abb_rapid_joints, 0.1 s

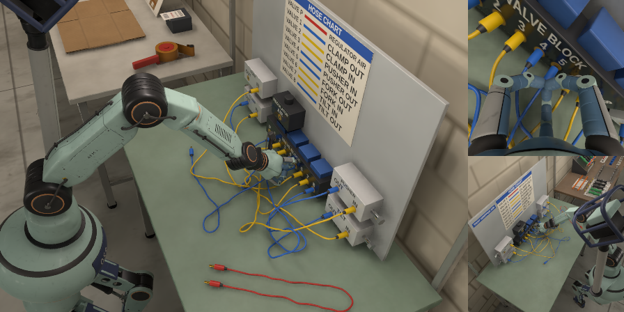R joints -13 34 98 115 17 -43, 632 222 40, 61 43 -67, 58 -81 0, 1, tips 0 -10 133, 5 3 130, -8 6 134. Torso joints 221. Base. Camera 447 -811 1105, 1 72 -70, 100 -2 0
MoveAbsJ [-12.6,34.3,98.1,114.8,17.0,-43.3], vmax, fine, tool0;
g_MoveTo 1.1;
Set_thumb [0.0,-9.8,133.2];
Set_index [5.0,2.6,129.5];
Set_middle [-8.2,5.9,134.0];
Set_torso [220.9];
Set_base [0.0,0.0,0.0];

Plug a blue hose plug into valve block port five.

MoveAbsJ [-12.8,35.7,95.3,111.7,16.5,-39.9], vmax, fine, tool0;
g_MoveTo 0.0;
Set_thumb [0.0,0.0,126.7];
Set_index [-0.8,-0.4,125.6];
Set_middle [4.8,-2.6,123.6];
Set_base [-0.1,0.0,0.0];
